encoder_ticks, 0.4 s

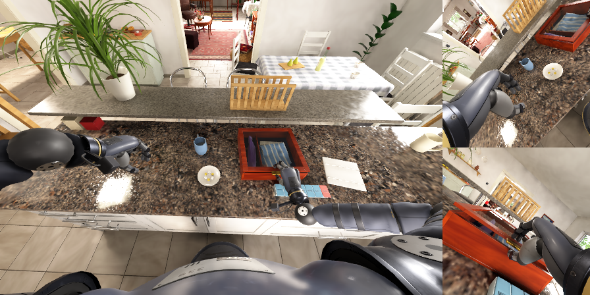R joints 28 67 -93 112 -63 -68 130, 443 -306 93, 69 -2 -73, 73 -1 69, 28, tips 15 25 125, 24 68 125, 7 69 125, -10 40 66, -22 39 60. L joints 87 80 -85 142 66 -63 44, 398 223 318, 0 0 -100, -91 42 0, 30, tips 15 -24 124, 24 -69 125, 7 -69 125, -10 -40 66, -22 -39 60. Torso joints 918. Base. Head -6 52. Camera 125 -7 713, 62 -6 -78, -10 -100 0
2369,2810,984,3319,1336,1277,3526,28,15,25,125,24,68,125,7,69,125,-10,40,66,-22,39,60,3032,2953,1079,3668,2799,1332,2545,30,15,-24,124,24,-69,125,7,-69,125,-10,-40,66,-22,-39,60,918,0,0,2048,1983,2636

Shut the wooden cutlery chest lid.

2365,2802,984,3305,1332,1276,3532,27,15,25,125,25,67,125,6,68,126,-10,40,66,-21,39,60,3032,2953,1079,3667,2800,1332,2545,30,15,-25,124,23,-70,125,7,-70,125,-10,-40,66,-21,-39,59,918,0,0,2048,1984,2636
